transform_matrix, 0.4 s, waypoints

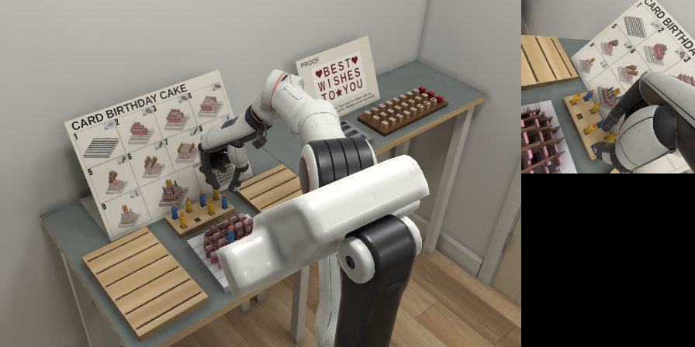R 659 -158 111, -2 1 -100, 81 59 -1, 7, tips 21 46 177, 23 87 178, 8 62 105, -14 58 93, -30 55 85. Base. Camera -234 387 973, 63 -46 -62, -59 -81 0
matrix: -0.588 0.809 -0.024 0.659 0.808 0.588 0.015 -0.158 0.026 -0.010 -1.000 0.111; gripper: 0.007; thumb: 0.021 0.046 0.177; index: 0.023 0.087 0.178; middle: 0.008 0.062 0.105; ring: -0.014 0.058 0.093; little: -0.030 0.055 0.085
base: 0.000 0.000 0.000

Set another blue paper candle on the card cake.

matrix: -0.588 0.809 -0.011 0.679 0.809 0.588 0.004 -0.169 0.009 -0.006 -1.000 0.088; ring: -0.014 0.058 0.094; little: -0.030 0.056 0.084
